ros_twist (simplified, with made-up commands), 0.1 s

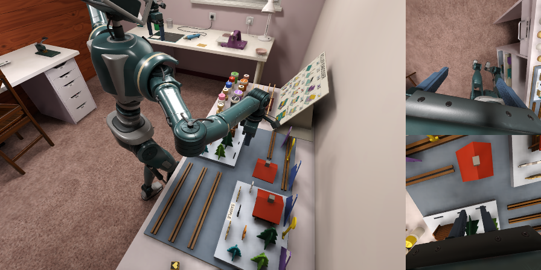R 238 -529 998, 0 1 -100, -92 -40 0, 31. L 338 244 1201, 0 0 -100, 0 -100 0, 110. Base. Camera -296 -812 1601, 49 51 -71, 73 -69 0

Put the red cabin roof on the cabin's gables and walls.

right_twist: {linear: {x: 0.021, y: -0.203, z: -0.071}, angular: {x: -0.03, y: 0.00, z: -0.08}}
right_gripper: {position: 0.031}
left_twist: {linear: {x: 0.000, y: 0.000, z: 0.000}, angular: {x: 0.00, y: 0.00, z: 0.00}}
left_gripper: {position: 0.110}
cmd_vel: {linear: {x: 0.000, y: 0.000}, angular: {z: 0.00}}
